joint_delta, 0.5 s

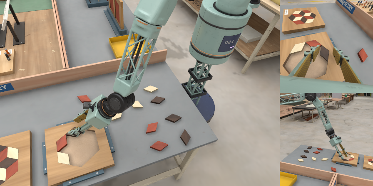R joints 63 74 82 81 -34 -35, 328 -984 75, -29 -62 -72, -90 43 -1, 64. Torso joints 345. Base. Camera 892 -891 928, -60 25 -76, 34 94 5

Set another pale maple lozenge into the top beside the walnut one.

R529459656107501730506 B500500500
